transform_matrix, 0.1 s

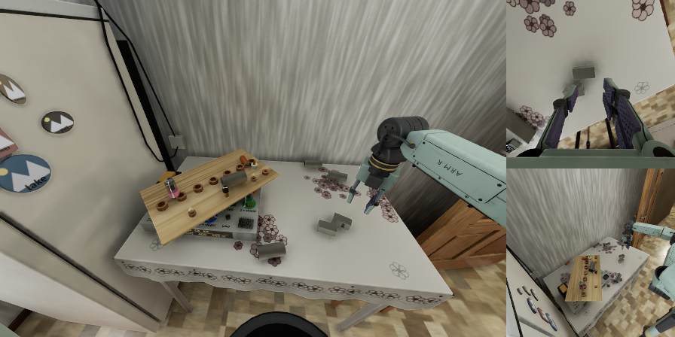R 696 -169 145, 1 0 -100, -32 -95 0, 43. Base. Head 20 38. Camera 237 30 564, 74 27 -62, 34 -94 0
matrix: 0.948 -0.319 0.006 0.696 -0.319 -0.948 0.000 -0.169 0.005 -0.002 -1.000 0.145; gripper: 0.043
base: 0.000 0.000 0.000
head: 0.350 0.663

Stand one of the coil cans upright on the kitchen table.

matrix: 0.882 -0.471 0.006 0.697 -0.471 -0.882 -0.001 -0.171 0.005 -0.002 -1.000 0.139
